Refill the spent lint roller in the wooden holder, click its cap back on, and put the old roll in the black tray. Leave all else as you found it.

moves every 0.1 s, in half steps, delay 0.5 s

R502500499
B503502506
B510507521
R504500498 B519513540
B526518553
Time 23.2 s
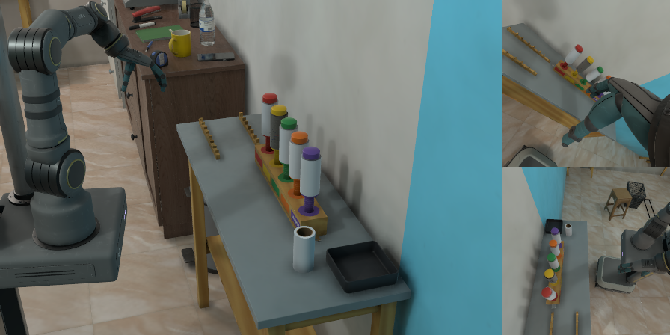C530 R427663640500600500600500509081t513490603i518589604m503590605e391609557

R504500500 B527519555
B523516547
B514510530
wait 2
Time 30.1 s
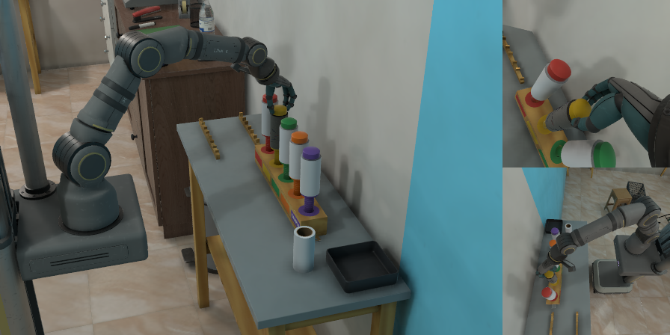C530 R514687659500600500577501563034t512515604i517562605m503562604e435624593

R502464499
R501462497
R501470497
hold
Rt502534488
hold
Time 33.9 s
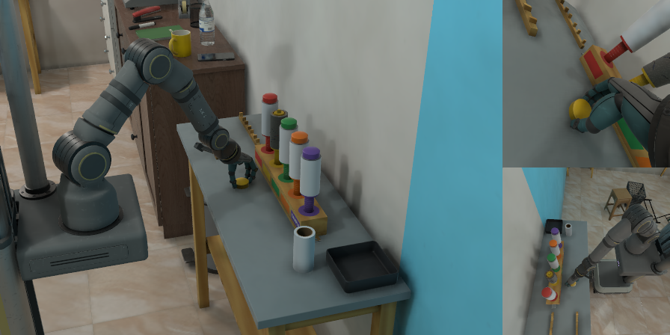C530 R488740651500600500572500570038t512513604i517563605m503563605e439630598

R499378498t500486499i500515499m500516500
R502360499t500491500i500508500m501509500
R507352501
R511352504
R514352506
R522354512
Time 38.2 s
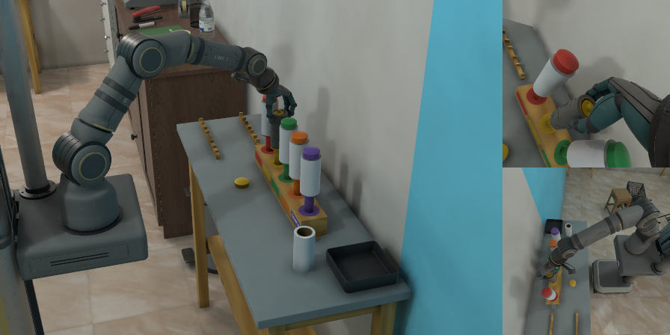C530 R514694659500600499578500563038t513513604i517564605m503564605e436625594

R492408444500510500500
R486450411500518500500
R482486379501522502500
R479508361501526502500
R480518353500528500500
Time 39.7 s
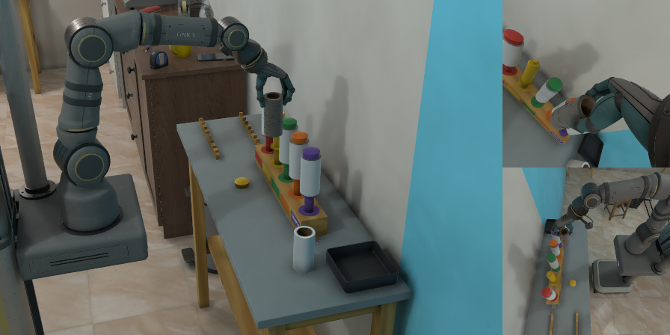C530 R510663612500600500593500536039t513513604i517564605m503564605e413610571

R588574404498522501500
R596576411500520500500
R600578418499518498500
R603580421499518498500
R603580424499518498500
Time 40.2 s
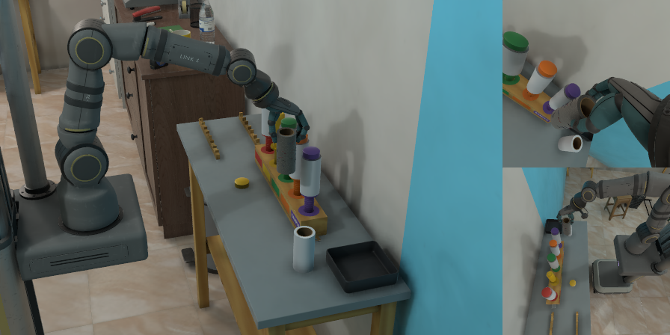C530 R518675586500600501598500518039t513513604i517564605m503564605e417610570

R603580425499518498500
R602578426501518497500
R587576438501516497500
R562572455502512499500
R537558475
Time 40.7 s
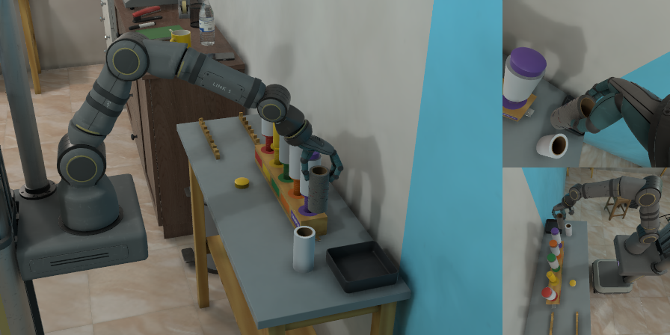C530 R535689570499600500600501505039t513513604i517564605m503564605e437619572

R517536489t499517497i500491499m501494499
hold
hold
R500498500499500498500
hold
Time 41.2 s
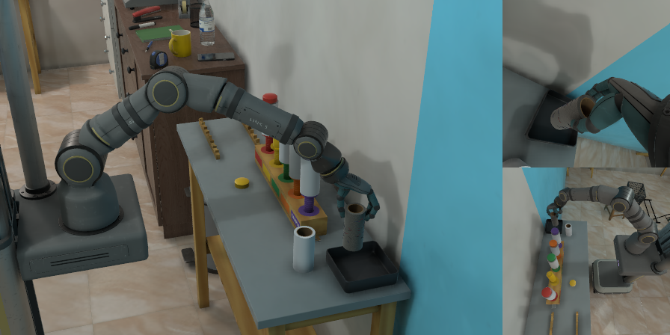C530 R555706554499600500600501492039t513513604i517564605m503564605e456636568

Rt502517497
hold
hold
hold
R498500501
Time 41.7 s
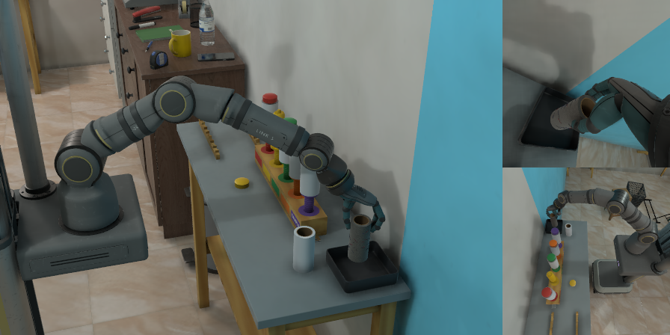C530 R558711553500600501600500491039t511513604i518564605m504565605e458639567

R499500503
Rt503517497
hold
hold
R500514500
R500532500
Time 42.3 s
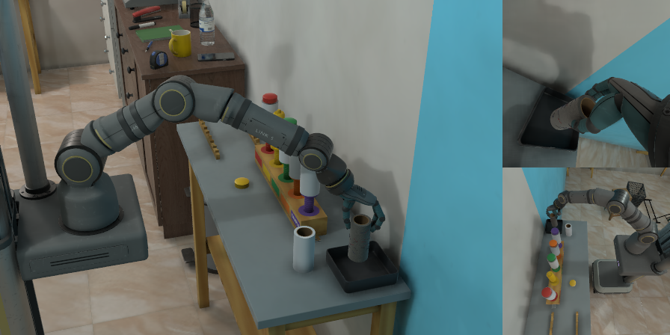C530 R557711553500600500600500491039t511513604i518564605m504565605e458639567

R500548500
R499554498
R499548498
R499536498
hold
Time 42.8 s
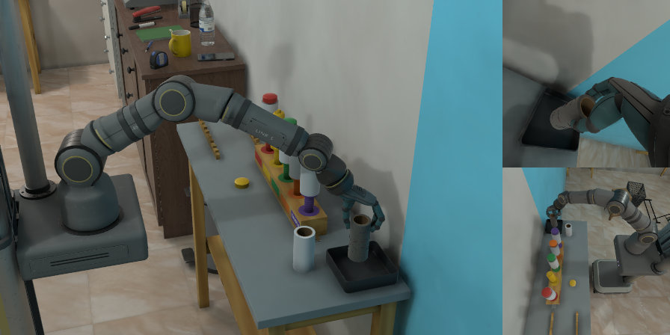C530 R557712553500600500600500491039t513513604i518565605m504565605e458639567

R500508500
hold
hold
hold
R500500500t501513498i500493499m500495499
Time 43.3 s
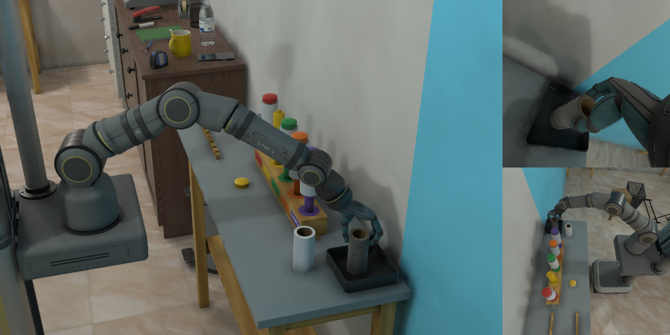C530 R557721553500600500600500491039t513513604i518565605m504565605e460643566

R500498500t500504500i500498500m500498500
Rt500499500i500501500m500501500
Rt500499500i500501500m500501500
Rt500499500i500502500m500502500
R500496500t500498500i500502500m500502500
R497482499t500495500i500506500m500506500
R491462500t500489500i500510500m500511500
R469440505t500486500i500514500m500515500
R444428508t500487500i500513500m500513500
R412436513
R391454515
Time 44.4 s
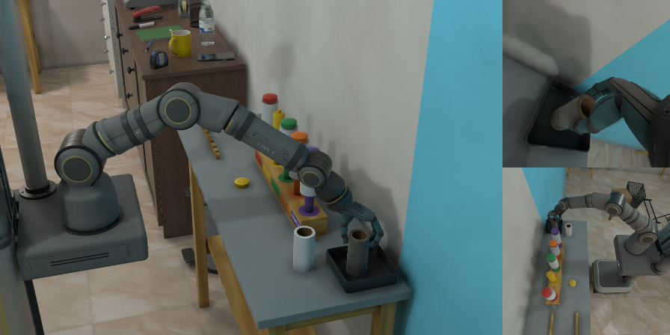C530 R557721553500600500600500491044t513510605i518567605m504567605e460643566

R378480517501498502500
R382500515
R405512512
R435518508
R464514505
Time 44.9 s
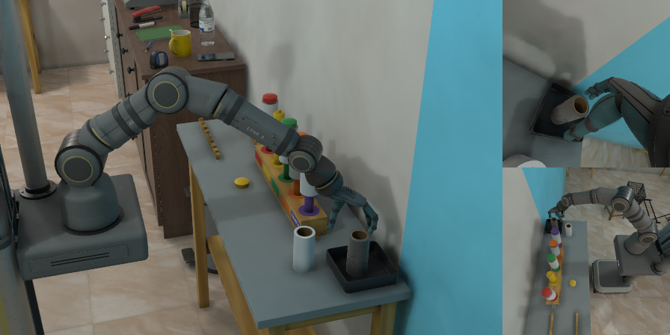C530 R550711554501600500600499491078t512494605i518585606m504584606e453632568

hold
R496502500
hold
hold
R499522503t500506500i499497500m500495500
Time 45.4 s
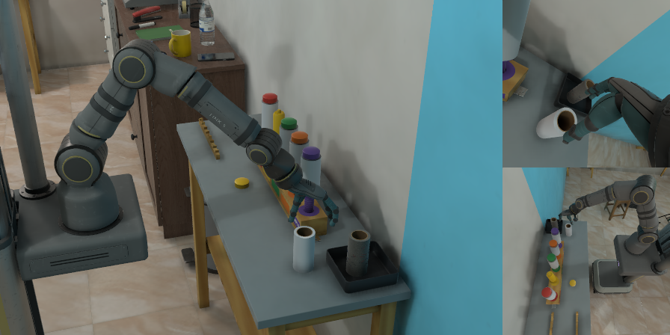C530 R530709557501600500600499492080t513493604i518585606m504585606e439619567

R497546504t500512500i499491500m500490500
R497564504t500512500i500490500m500489500
R500564500t500510500i500491500m500488500
R500548500t500511500i500491500m500488500
R500530500t500512500i500490500m500488500
Rt500511500i500491500m500488500
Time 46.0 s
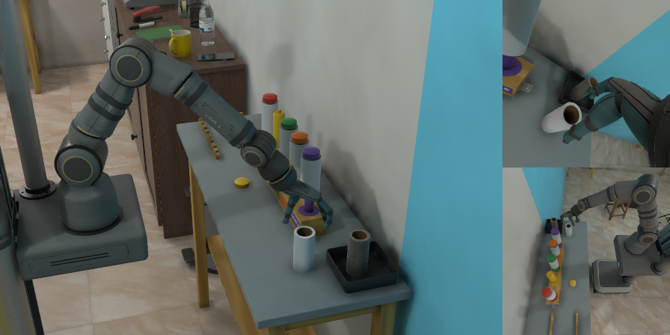C530 R527711558500600500600500492077t513494605i518584606m504584606e438619567

Rt500498500i500490500m500500499
Rt500502499i500498499m500498499
Rt500510499i500496499m500497499
Rt501518497i500494498m500495499
Rt501518497i500492498m500494498
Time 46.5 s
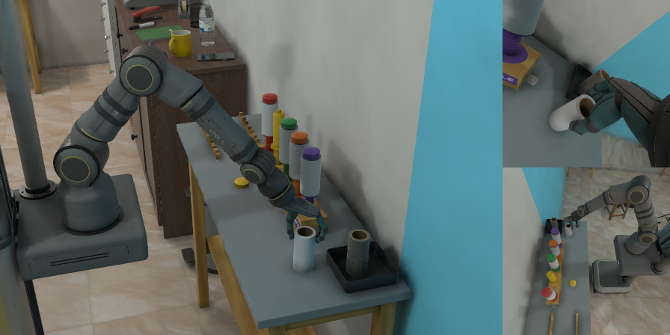C530 R527722558500600500600500492044t513511605i517569606m504567606e443622564

Rt501518497i500490498m500492498
Rt501514498i499491499
Rt500511498i499493499m500494499
hold
R500486500
R500462500
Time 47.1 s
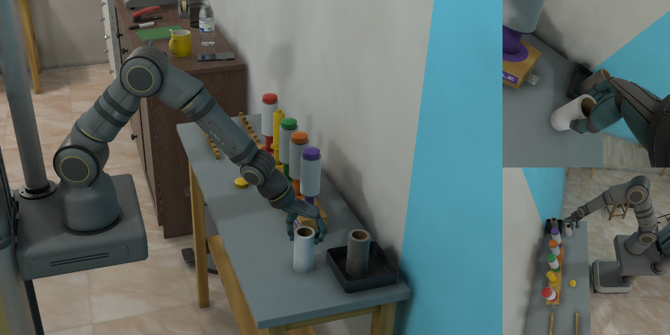C530 R527723558500600500600500492040t513513604i518565605m504565605e443623564

R496432511500496500500
R489406528500492500500
R480392553500486500500
R470390573500482500500t501514498i500493499m500494499
R463396586500478500500t501515498i500492499
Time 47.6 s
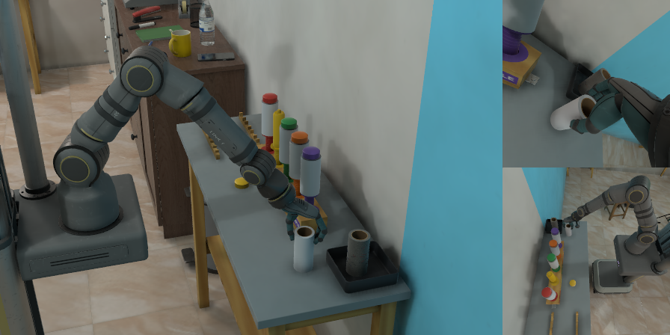C530 R527722558500600500600500492039t513512604i517564605m503564605e443623564

R461400591500476500500t501517498i500491499m500493499
R460402594500476500500
R463400595500476500500
R463402595501474502500t501516497i500490498
R463402595501474502500
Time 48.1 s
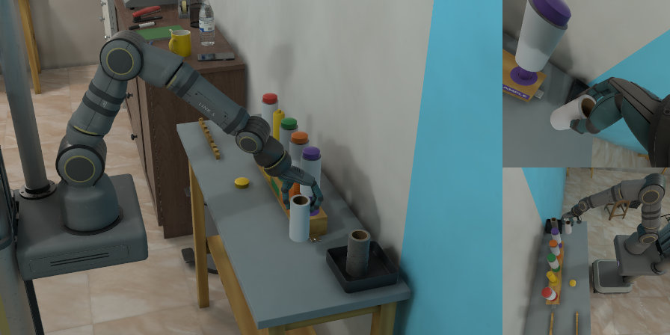C530 R524705565500600500600500498039t513512604i517564605m503564605e432616569

R465404599501474502500
R466410605500474500500
R473416610500474500500
R477424619500472500500
R484434624500472500500
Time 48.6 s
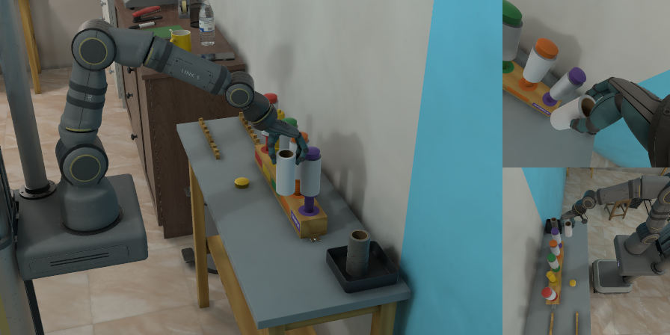C530 R516683586500600500599500517038t513513605i518564605m503564606e418610570

R492446630500472500500
R499458635500474500500
R507472638501474502500
R514484639501474502500e557526563
R520494638502474499500
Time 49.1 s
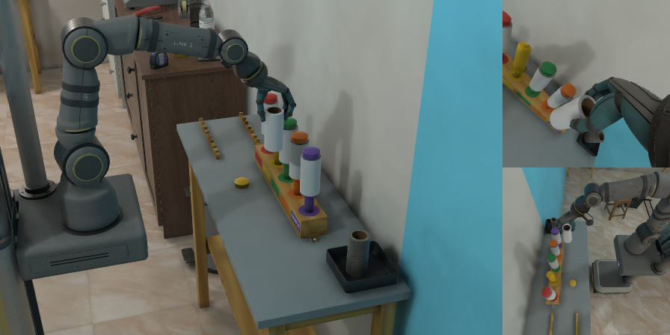C530 R509666607500600500594500535038t513513605i518564605m503564606e412609570

R524504636502476499500
R526512630502478499500
R524524609502482499500
R519534578502488499500
R513534543502492499500i499491499m501493498
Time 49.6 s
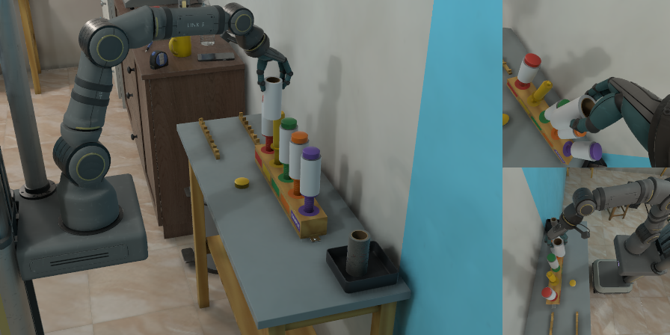C530 R510659635499600500586501551038t513513605i518564605m503564606e420612578

hold
R503510505t500511498i499494499m500494498
Ri500494499m500494498
hold
hold
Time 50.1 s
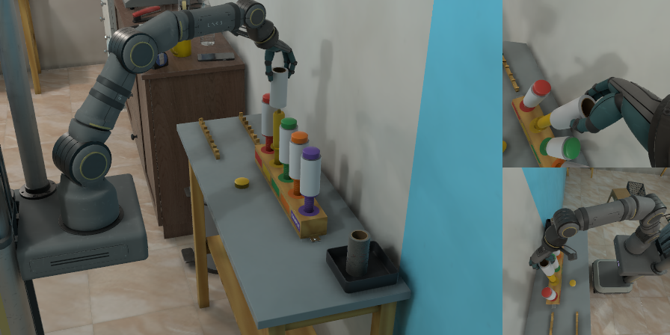C530 R514663657500600500578501562038t513513605i518564605m503564606e432621592

hold
hold
R502498495
hold
hold
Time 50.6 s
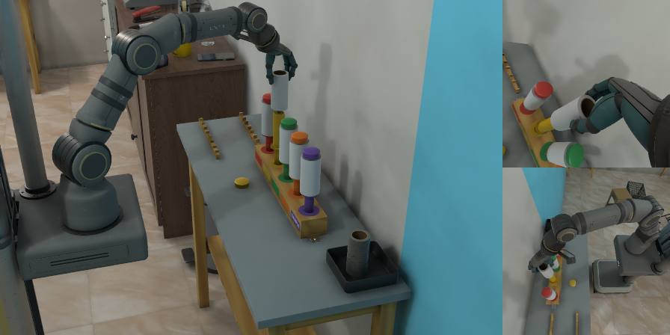C530 R514665659500600500577500563039t513512604i518563605m504563605e433623593

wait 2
R500514500
R498530501
R498548501
R500558500
R501578497
R501598497
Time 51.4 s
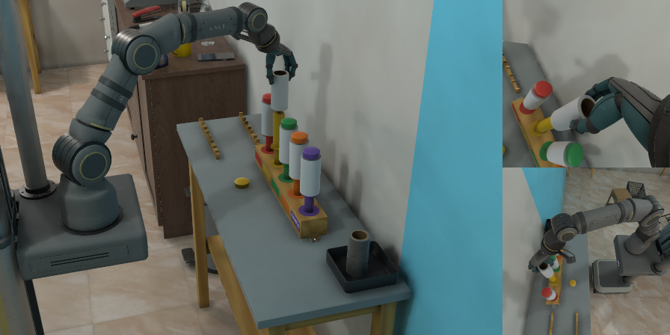C530 R515665659500600500578500563039t513512604i518563605m504564605e433623593

R501608497
R499604498
R499582498
R499556498
R501530497
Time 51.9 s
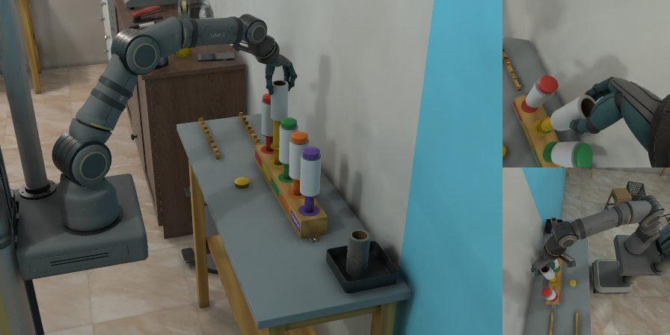C530 R514674659500600500578500563039t513512604i518563605m504563605e433623593

hold
hold
hold
Rt500506500i500497500m500497500
R501498497t500500501i500500501m500500501
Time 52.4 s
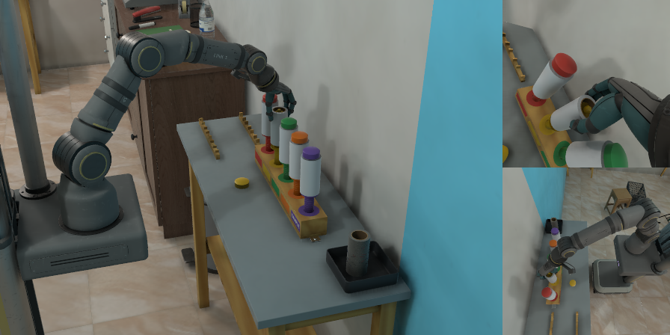C530 R514693659500600500578500563039t513512604i518563605m504563605e435625595

Rt500499500i500501500m500501500
Rt500499500i500502500m500502500
Rt500499499i500502499m500502499
R500494500t500498500i500503500m500503500
R497478499t500492500i500509500m500509500
R489456501t500488500i500514500m500514500
R470432497500496500500t500485500i500517500m500517500
R444424495500492500500t500490500
R415444482500490500500
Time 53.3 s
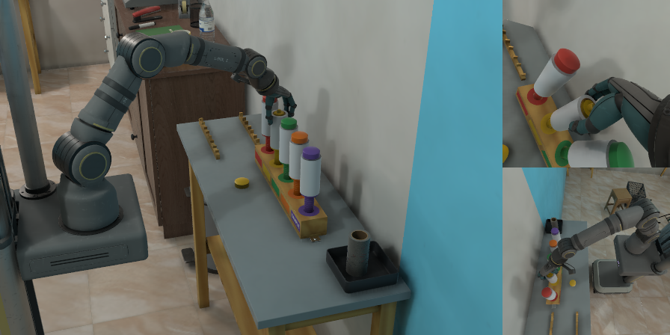C530 R514694659500600500578500563044t513509605i518566606m503566605e436625595

R395480470500490500500
R395528461498490501500
R406568460498492501500
R429604466498494501500
R452626477
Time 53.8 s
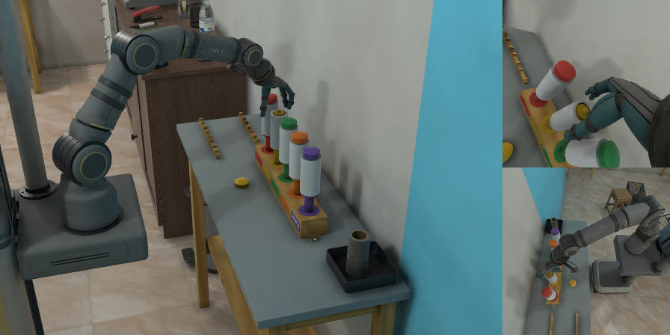C530 R511686659500600500577500564078t512494604i518585606m503584606e432621592

R475638486501498502500
R489642492
R497644495
R499640498
R501620497
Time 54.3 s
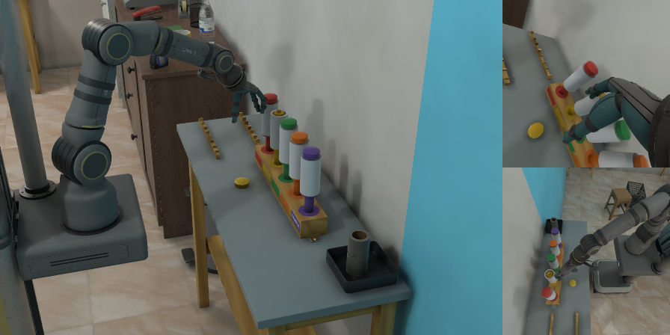C530 R491691652500600500572500569080t513493604i518586605m503586605e420614584

R501592497
R501556497
hold
R500508500
hold
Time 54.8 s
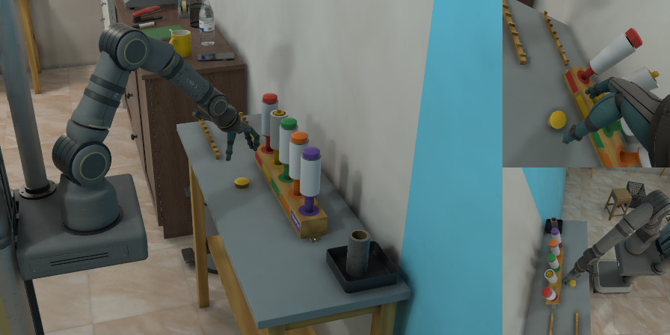C530 R488716651500600500572500570080t513493604i518586605m503586605e430619590

hold
hold
hold
R503516501t500504500i500499500m500498500
R505532502t500509500i500493500m500492500
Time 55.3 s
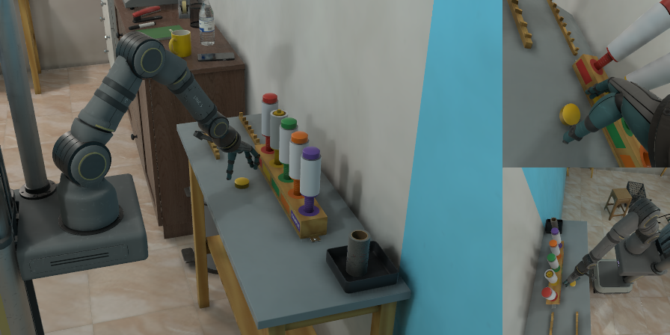C530 R488732651500600500572500570080t513493604i518586605m503586605e436625594

R505546502t500512500i500490500m500489500
R504546500t500511500m500489500
R502534499t500512500i500492499m500488500
R502520499t500513500i500490500m500488500
Rt500512500i500489500m500488500
Rt500511500i500488500m500488500
Rt500498500i500488500m500499500
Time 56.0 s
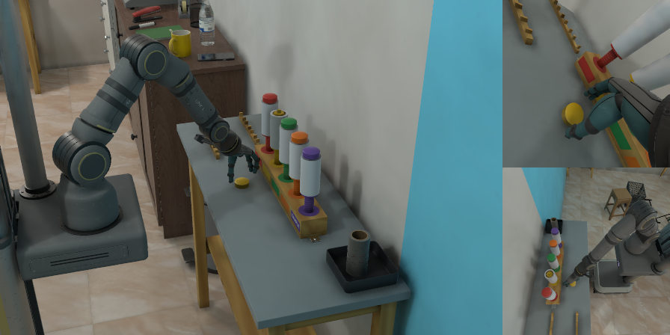C530 R488735651500600500572500570069t513499605i518580606m503581605e438627596

Rt501511498i500494499m500496498
Rt502526493i499488497m500493497
Rt503533490i499487496m500491497
Rt502525493i499488497m500493498
Rt502525492i499484496m501489497
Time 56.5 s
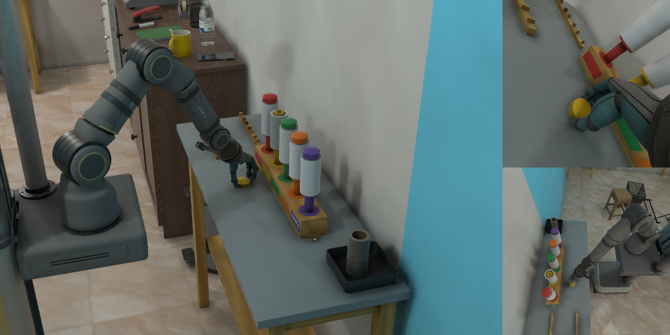C530 R489740651500600500572500570037t513515605i518565606m503564606e440630597

Rt501525493m501488497
hold
hold
hold
R501476497
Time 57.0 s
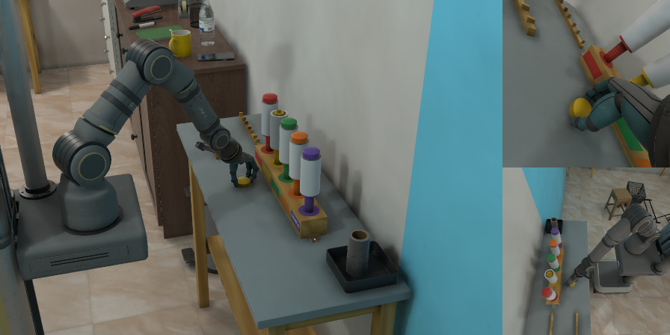C530 R489740651500600500572500570034t513517604i518564606m503563605e440630597

R501448497
R502410499
R502382499
R504366503
R505360502
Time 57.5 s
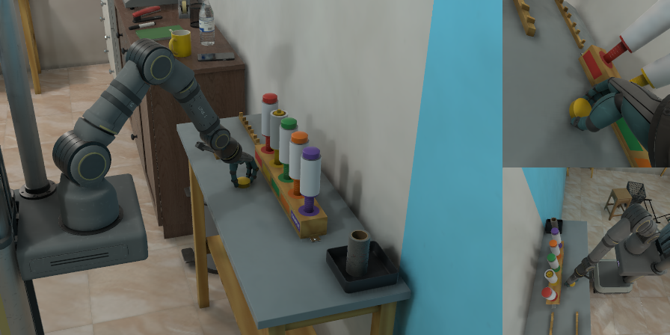C530 R489740651500600500572500570034t513517605i517563605m503563605e440630597

R511358504
R516358505
R525358510500502500500
R537364515
R556376521500504500500
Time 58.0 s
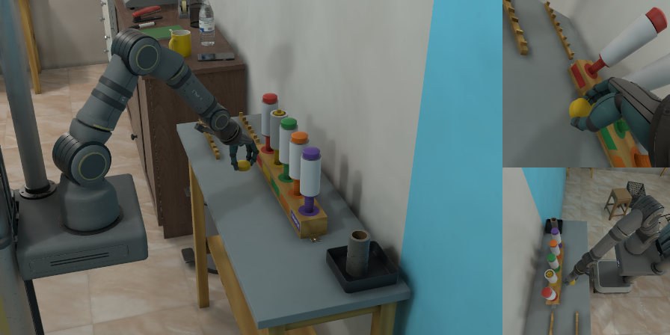C530 R489726651500600500572500570034t513516605i517563605m503563605e432621592

R575392529500506500500
R597428527498510501500t500526492i500484496
R607462522500512500500
R592494514500512500500t500527492i500483496
R568508506t502530490i499481495m501487496
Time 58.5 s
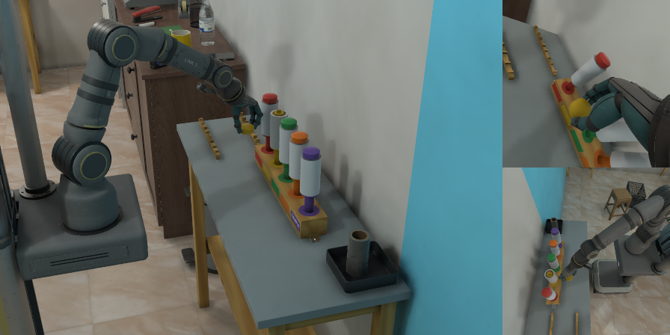C530 R492695653500600500572500569034t513516605i517563605m503563605e423615585

R537510502t503533488i499479494m501485496
Rt502527492i499484496m501488497
Rt502525493i499485497
hold
Rt503526492
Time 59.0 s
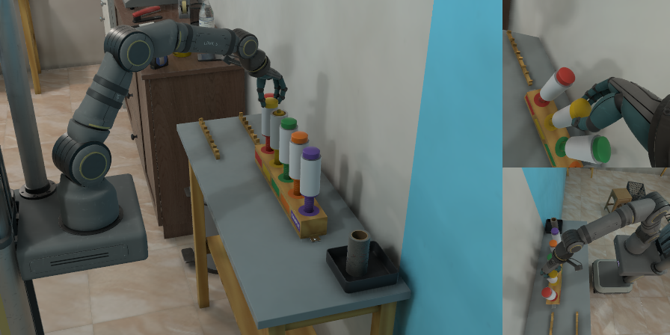C530 R510681658499600500576501565034t512517604i518563605m503563606e431621591

hold
R499502498
R496510497
R496516497
R496520497
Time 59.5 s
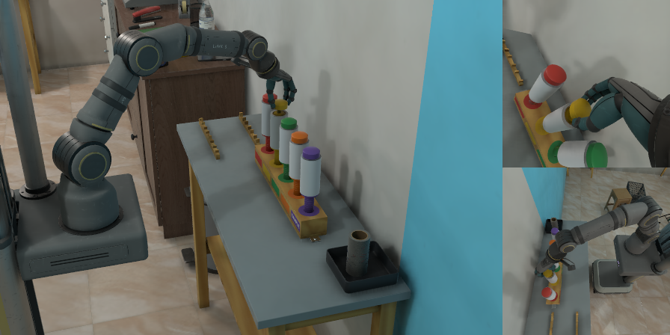C530 R515683659500600500577500563034t511516605i518563605m504563606e435623593

R499520498
R499520498
R501518497
R501516497t504526492
Rt504529490i499482495m500487496
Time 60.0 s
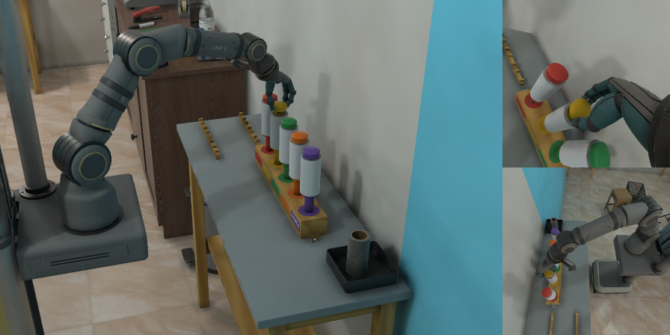C530 R514685659500600500577500563034t512517604i518563606m504563606e434623593

Rt505532488i499480494m500486495
R500510500t505535486i499478493m500485495
R500504500
R500498500t505535487
R501496497
